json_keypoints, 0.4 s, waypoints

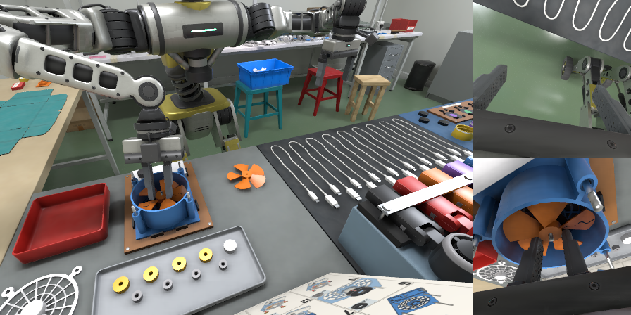R 404 -239 863, 40 -16 -90, 37 93 0, 25. L 266 381 972, 0 0 -100, 0 -100 0, 110. Base. Camera 789 -259 1223, -70 38 -60, 47 88 0
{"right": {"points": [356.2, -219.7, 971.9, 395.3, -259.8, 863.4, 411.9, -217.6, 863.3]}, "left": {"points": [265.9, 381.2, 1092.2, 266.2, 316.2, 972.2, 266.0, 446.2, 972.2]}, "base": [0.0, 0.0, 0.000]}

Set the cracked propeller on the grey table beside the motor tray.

{"right": {"points": [356.2, -219.7, 996.9, 400.0, -248.0, 888.4, 407.3, -229.4, 888.3]}, "left": {"points": [265.2, 380.8, 1091.5, 265.4, 315.8, 971.5, 265.3, 445.8, 971.5]}, "base": [-0.5, 0.0, 0.000]}
